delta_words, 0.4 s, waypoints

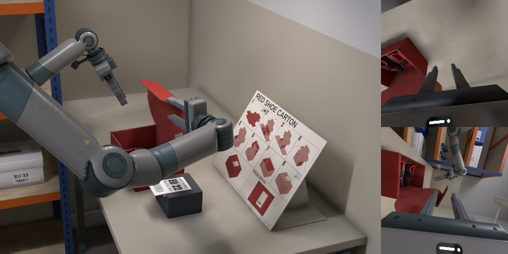R -38 610 1462, -50 9 86, -8 -100 5, 45. L -231 728 1828, 45 89 11, -21 -1 98, 44. Base. Camera 898, 1 42 91, 100 -3 0

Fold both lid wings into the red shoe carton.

R right 9 up 7 near 15 tipaway 4 ccw 13 tipright 32 L right 46 up 22 away 25 cw 33 B500500500
